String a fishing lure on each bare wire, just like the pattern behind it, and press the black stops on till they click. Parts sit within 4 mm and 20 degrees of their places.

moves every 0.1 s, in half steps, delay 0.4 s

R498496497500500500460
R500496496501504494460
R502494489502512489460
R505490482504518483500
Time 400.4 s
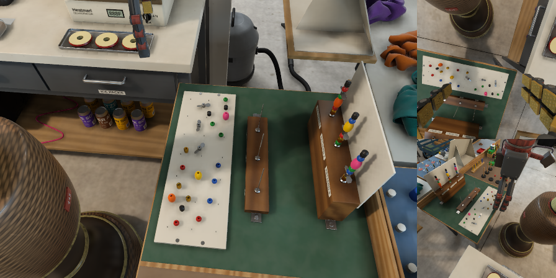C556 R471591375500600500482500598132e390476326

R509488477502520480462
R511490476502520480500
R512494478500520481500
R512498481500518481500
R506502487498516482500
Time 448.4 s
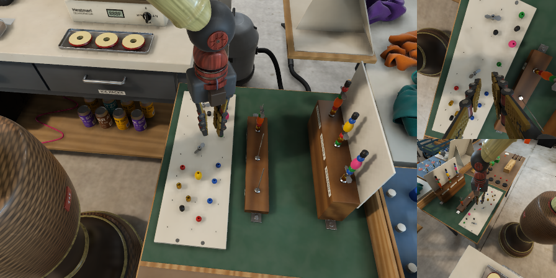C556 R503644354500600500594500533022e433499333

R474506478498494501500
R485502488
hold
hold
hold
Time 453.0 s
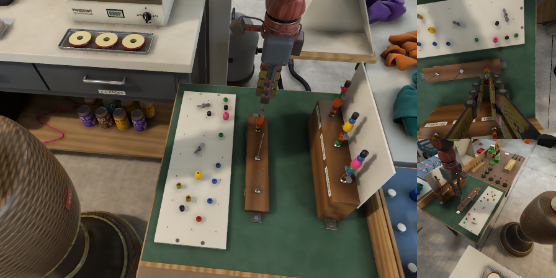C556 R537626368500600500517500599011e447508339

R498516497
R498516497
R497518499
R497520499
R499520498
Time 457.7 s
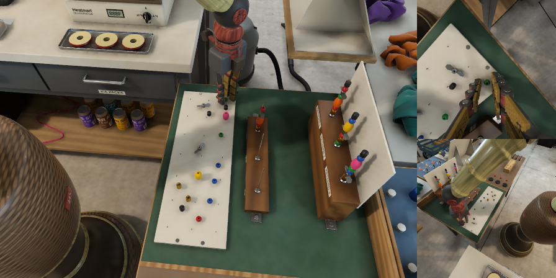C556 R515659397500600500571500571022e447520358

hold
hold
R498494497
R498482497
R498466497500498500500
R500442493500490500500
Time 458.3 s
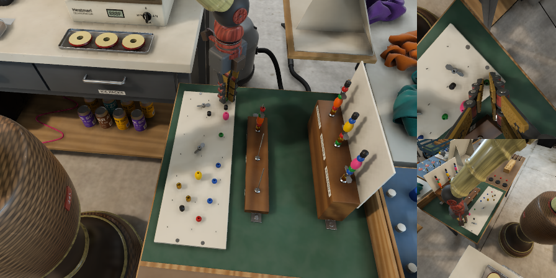C556 R515659397500600500571500571011e447520358

R502426485500480500500
R508416469500476500500
R515418453501476502500
R522424438501476502500
R526434429498474501500
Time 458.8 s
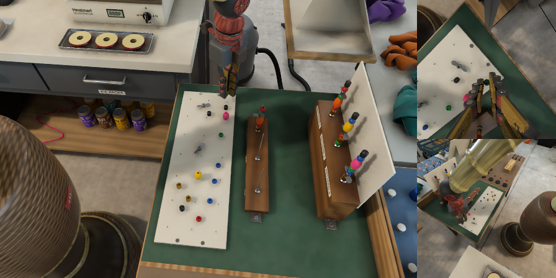C556 R516651396500600500567500574011e444516356

R530446420498474501500
R529456415498476501500
R531464411500476500500
R532470409499476498500
R533480406499476498500
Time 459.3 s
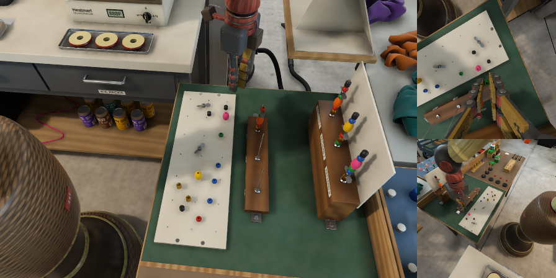C556 R521632382500600500548500588011e440506346

R532488409498476501500
R526496422498476501500
R522502438499476498500
R514506455499480498500
R507504470499484498500
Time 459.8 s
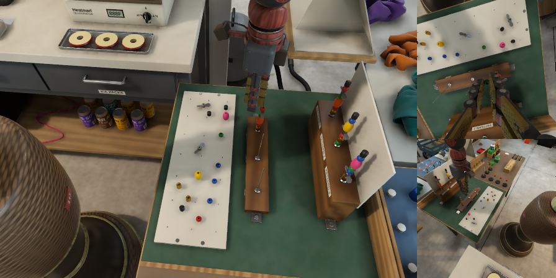C556 R530625358500600501527499596011e441502335

R502500485
hold
R499496498500500500500
hold
hold
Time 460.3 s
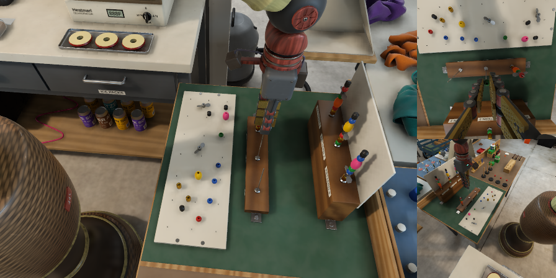C556 R535626345500600501509499600011e445504328

R499506498
R499514498
R497518499
R499516498
R498520497
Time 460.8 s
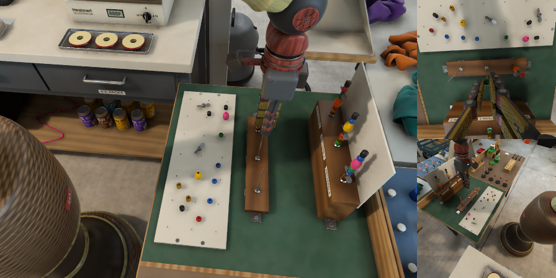C556 R535626345500600500509500600011e445504328

R498526497
R496538498
R497550499
R499556498
R498556497
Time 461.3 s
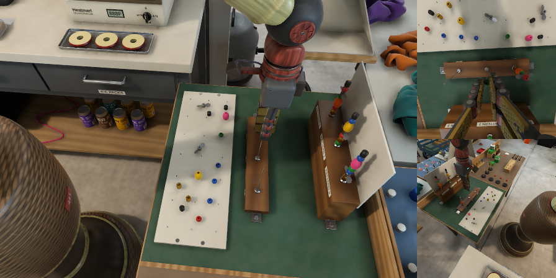C556 R535632345500600500509500600011e447506329

R498554497
R497552499
R497542499
R499526498
R498510497
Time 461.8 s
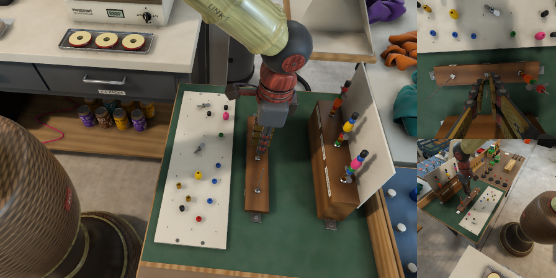C556 R535647345500600500509500600011e452513329

hold
hold
R499496498500500500511
hold
hold
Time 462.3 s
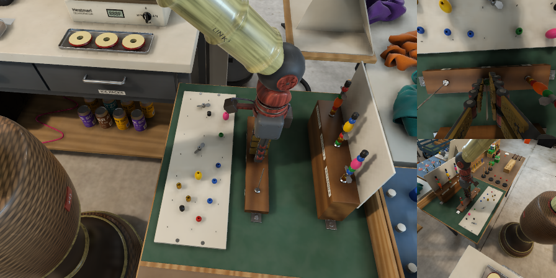C556 R535655345500600500509500600011e455518330

hold
hold
hold
R493492497
R486484500
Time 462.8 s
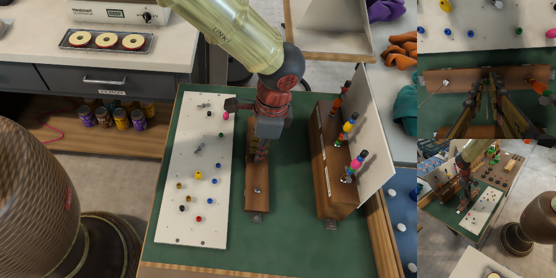C556 R535655345500600500509500600016e455518330

R472474501
R453468501
R439472494
R430480483
R426490469
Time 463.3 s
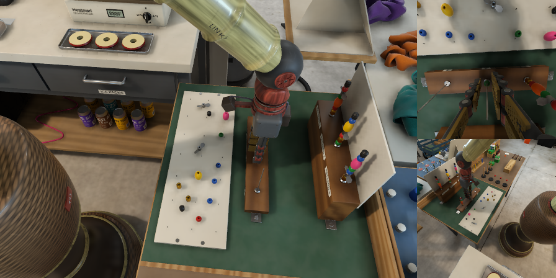C556 R534653346500600500509500600022e454517330

R423494461
R421496458
R418496457
R418496457
R420498456
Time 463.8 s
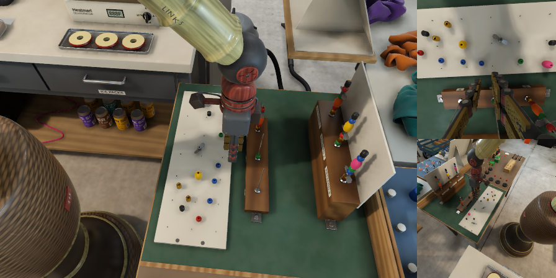C556 R516649342501600500509500600022e443506328

R428500461
R438504466
R455502474
R468502483
R481500488
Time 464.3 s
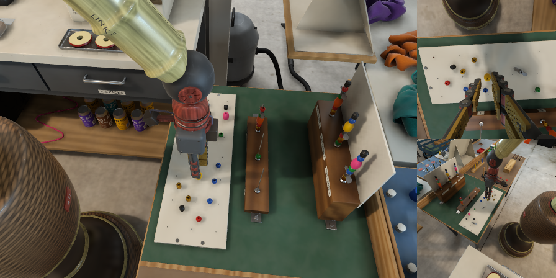C556 R495649331501600501509499600022e431498322

hold
hold
hold
hold
R497512499
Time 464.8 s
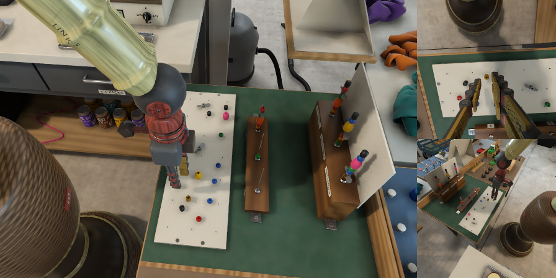C556 R486650326500600500509500600022e426495320

R497528499
R497534499
R499530498
R498522497
R496516498
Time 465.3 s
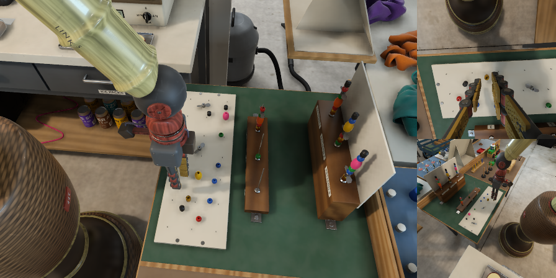C556 R486652326500600500509500600022e426495320

hold
R497500499
hold
R499498498500500500486
hold
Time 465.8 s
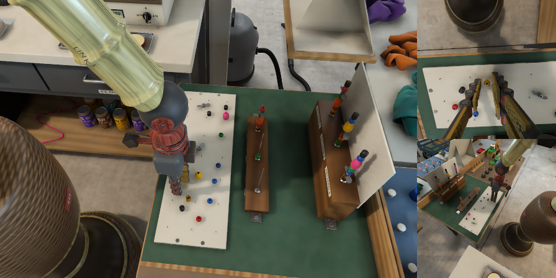C556 R486659326500600500509500600022e432500320

R499496498
hold
hold
hold
hold
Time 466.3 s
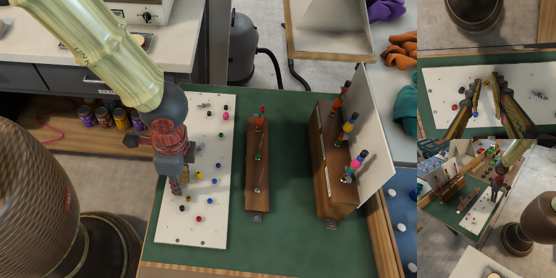C556 R486659326500600500509500600022e432500320

hold
R499490498
R499476498
R499458498
R497446499
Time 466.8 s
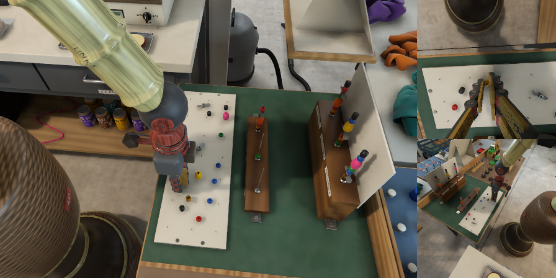C556 R486659326500600500509500600009e432500320

R506436501
R524424508
R547424518
R564434526
R573448529
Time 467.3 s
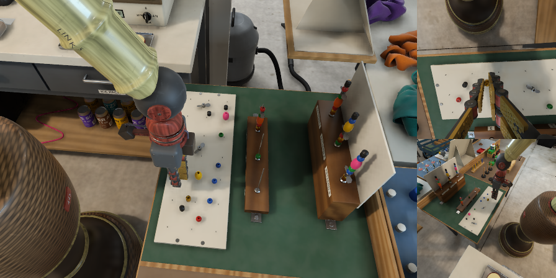C556 R486650326500600500509500600009e427496320

R581454531
R581462531
R582466533
R582472533
R585476534
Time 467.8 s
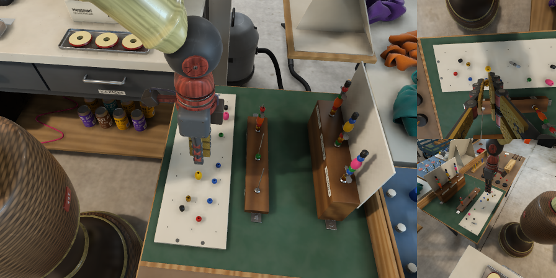C556 R501633332500600500509500600009e425492321

R579484531
R567490524
R550496518
R532496513
R518496505
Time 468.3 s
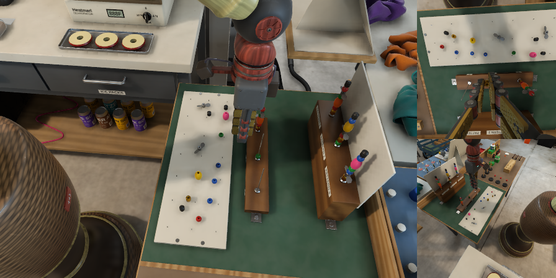C556 R525626341499600500509500600009e437498326

R507496500
hold
hold
R498504497
R498512497
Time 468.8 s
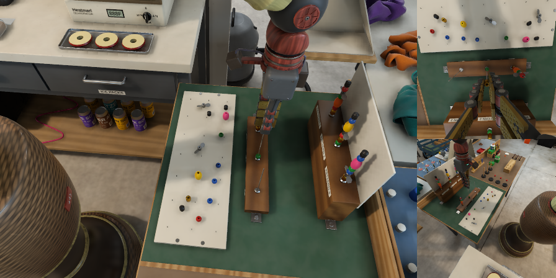C556 R535626345499600500509500600009e445504328

R498518497
R499518498
R497522499
R497530499
R498546497
R498560497
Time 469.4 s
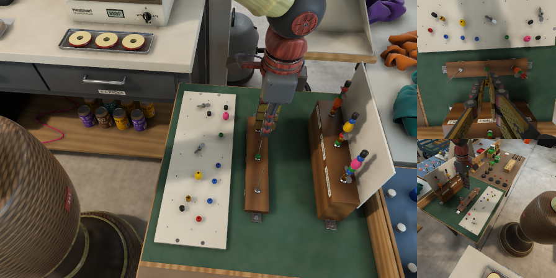C556 R535629345500600500509500600009e446505328

R498568497
R497566499
R499548498
R496530498
R498510497
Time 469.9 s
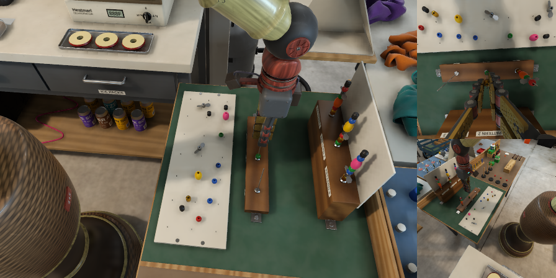C556 R535640345500600500509500600009e450510329

hold
R499496498
hold
R499498498500500500513
hold
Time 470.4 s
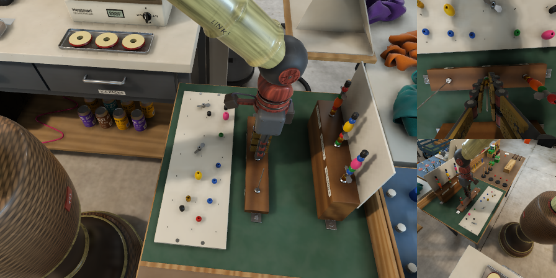C556 R535652345500600500509500600009e454516330

hold
hold
hold
hold
hold
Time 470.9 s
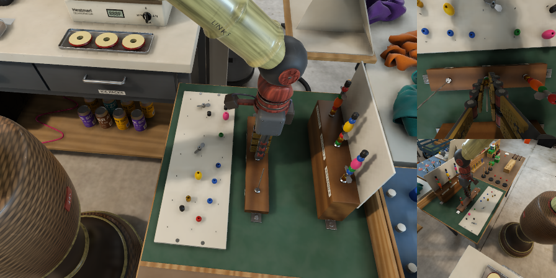C556 R535652345500600500509500600009e454517330

hold
R496496498
R490492499
R478488500
R462484500
R448482497
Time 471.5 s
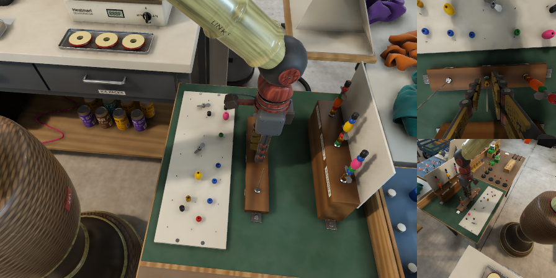C556 R535652345500600500509500600022e454517330

R442484475500498500500
R440488450500496500500
R442492428500496500500
R444496419501496502500
R446496416501496502500
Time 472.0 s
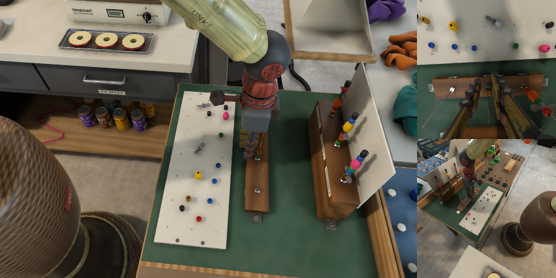C556 R527649345500600500509500600022e449511330

R445498417498496501500
R447498417498496501500
R449500419498494501500
R455502429
R465502444498496501500
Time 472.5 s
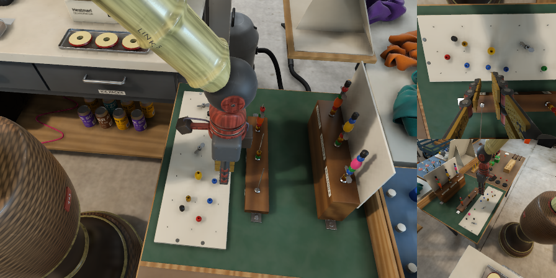C556 R513649328500600501505499600022e440503321

R474502462498496501500
R482502476
R490500488
hold
hold
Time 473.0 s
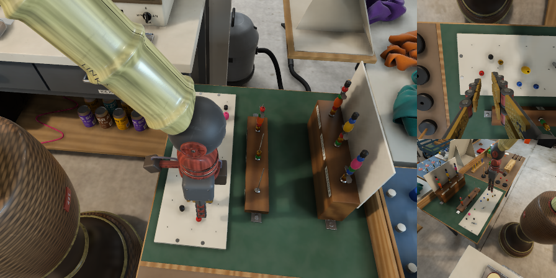C556 R500649308500600501501499600022e434499312

hold
hold
hold
R498498501
hold
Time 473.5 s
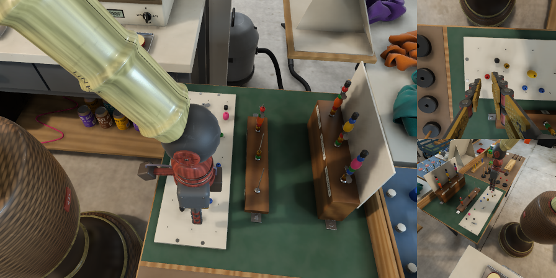C556 R499650305500600500500500600022e433499310

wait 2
R497512499
R497526499
R497534499
R498530501
R497524499
R496516500
R497506499
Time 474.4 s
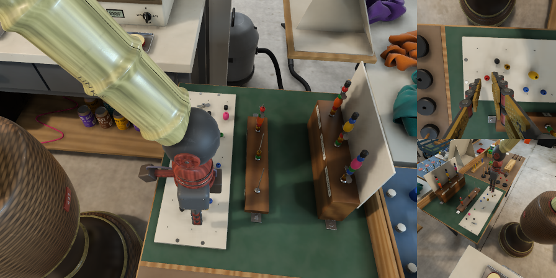C556 R499653306500600500500500600022e435501310

hold
hold
R498496501500500500487
hold
hold
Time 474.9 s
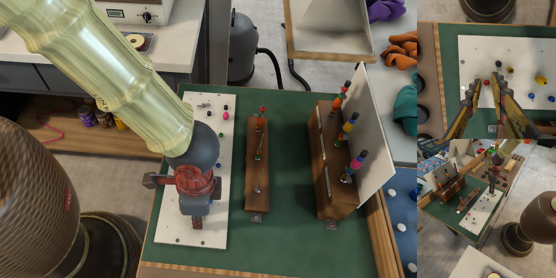C556 R499659306500600500500500600022e438504310

hold
hold
hold
R499494498
R499482498
R498466501502502499500
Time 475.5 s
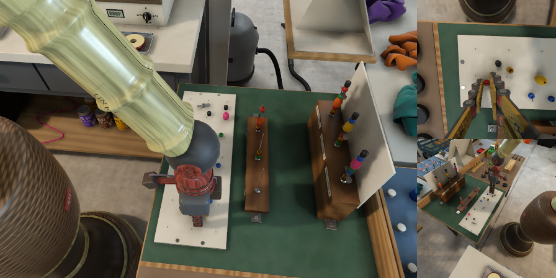C556 R499659306500600500500500600011e438504310

R505444508500512500500
R512426519500524500500
R531418537500532500500
R545422552500532500500
R557432563500532500500
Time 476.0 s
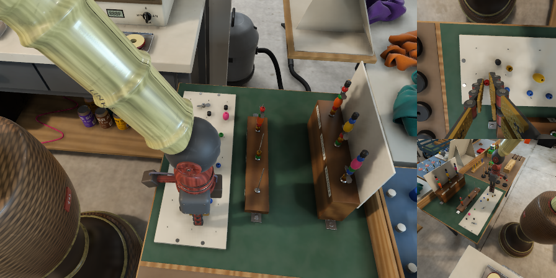C556 R499656306500600500501500600011e436502310

R562442567501532502500
R564452571501532502500
R565458572502532499500
R564464575502532499500
R566470574502532499500
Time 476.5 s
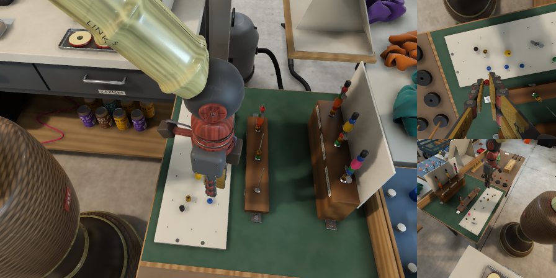C556 R508637316500600500527500596011e431496315

R558482565502532499500
R547490551502530499500
R531494535501526497500
R518496521501520497500
R509496511502512499500
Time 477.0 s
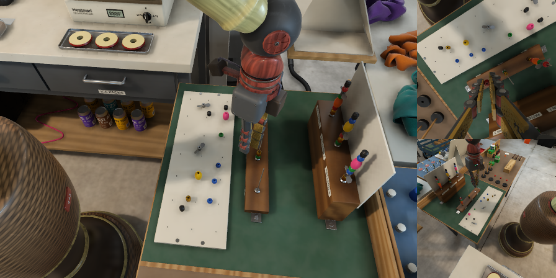C556 R527627336499600500554501584011e439500324

hold
hold
hold
hold
hold
